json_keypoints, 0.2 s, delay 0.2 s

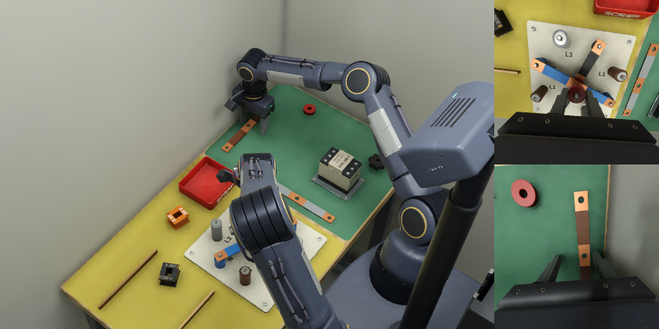R 639 -303 21, 0 0 -100, 100 4 0, 63. L 390 -1 93, 0 0 -100, 5 -100 0, 34. Base. Camera -159 708 1458, 39 -48 -78, -78 -63 -1
{"right": {"points": [639.3, -303.2, 141.5, 597.6, -304.3, 21.6, 680.3, -301.1, 21.4]}, "left": {"points": [390.0, -1.0, 213.2, 391.4, -27.9, 93.3, 388.7, 25.5, 93.2]}, "base": [0.0, 0.0, 0.000]}

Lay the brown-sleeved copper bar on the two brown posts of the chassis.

{"right": {"points": [639.6, -302.5, 132.9, 617.6, -303.2, 13.0, 660.3, -301.5, 12.8]}, "left": {"points": [390.3, -1.5, 182.2, 391.0, -11.9, 62.2, 390.0, 8.4, 62.1]}, "base": [0.1, 0.0, 0.000]}
